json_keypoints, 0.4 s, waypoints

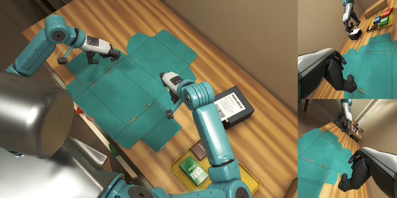R 468 -128 947, 5 8 -100, 57 82 9, 25, tips 16 19 106, 16 75 108, 6 44 74. L 467 132 947, 5 -7 -100, -57 81 -8, 26, tips 17 -18 106, 16 -76 107, 6 -43 75. Base. Camera 45 -300 1858, 37 22 -90, 49 -87 -2
{"right": {"points": [461.7, -137.4, 1066.4, 454.7, -146.8, 944.8, 480.4, -109.6, 948.9], "thumb": [15.7, 19.1, 106.2], "index": [16.3, 75.5, 107.6], "middle": [6.1, 43.6, 74.3]}, "left": {"points": [461.2, 140.1, 1066.8, 453.5, 150.5, 945.3, 480.0, 113.0, 949.1], "thumb": [16.7, -18.5, 106.0], "index": [16.3, -75.5, 107.2], "middle": [6.2, -43.5, 74.8]}, "base": [0.0, 0.0, 0.000]}

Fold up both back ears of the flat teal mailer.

{"right": {"points": [461.5, -135.6, 1066.6, 454.6, -145.2, 945.1, 480.2, -108.2, 949.1], "thumb": [15.8, 18.8, 106.2], "index": [15.8, 75.4, 107.7], "middle": [6.1, 43.7, 73.8]}, "left": {"points": [460.4, 142.2, 1066.9, 453.1, 152.0, 945.4, 479.1, 115.3, 949.3], "thumb": [15.8, -18.3, 106.6], "index": [16.1, -75.4, 107.8], "middle": [6.2, -43.4, 74.0]}, "base": [-21.5, 73.4, -0.103]}
